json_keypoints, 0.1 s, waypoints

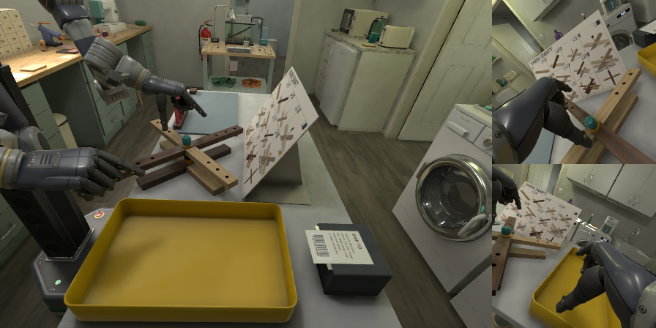R 386 -355 953, 39 34 -86, 88 13 45, 72, tips 15 -12 123, 15 106 124, 6 44 74, -10 40 66, -21 39 60. L 473 -85 964, 33 -3 -94, -93 -19 -32, 72, tips 15 12 123, 15 -106 124, 6 -44 75, -10 -40 66, -21 -39 59. Base. Camera 615 -716 1276, 6 81 -58, 100 -2 6
{"right": {"points": [339.7, -395.5, 1055.6, 345.6, -360.6, 932.1, 426.7, -348.7, 973.5], "thumb": [14.9, -12.1, 123.0], "index": [15.2, 105.7, 123.6], "middle": [6.0, 43.7, 74.4], "ring": [-9.6, 40.0, 66.1], "little": [-21.3, 39.3, 59.8]}, "left": {"points": [433.5, -82.0, 1076.7, 430.9, -93.8, 948.8, 516.0, -76.2, 978.5], "thumb": [15.0, 12.1, 123.0], "index": [14.7, -105.8, 123.5], "middle": [6.2, -43.5, 74.6], "ring": [-10.2, -40.1, 66.0], "little": [-21.5, -39.1, 59.4]}, "base": [0.0, 0.0, 0.000]}

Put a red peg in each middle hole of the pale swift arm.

{"right": {"points": [340.0, -391.6, 1055.3, 347.8, -356.8, 932.6, 425.2, -345.1, 972.1], "thumb": [15.0, -6.2, 124.0], "index": [15.3, 99.3, 124.6], "middle": [6.0, 43.7, 74.2], "ring": [-9.6, 40.3, 66.5], "little": [-21.0, 39.4, 60.1]}, "left": {"points": [432.7, -78.3, 1076.5, 432.0, -89.6, 949.2, 513.5, -72.9, 977.5], "thumb": [15.1, 7.1, 124.0], "index": [14.7, -99.4, 124.7], "middle": [6.2, -43.1, 74.4], "ring": [-10.2, -40.1, 65.9], "little": [-22.1, -39.2, 59.3]}, "base": [-0.2, 0.2, 0.000]}
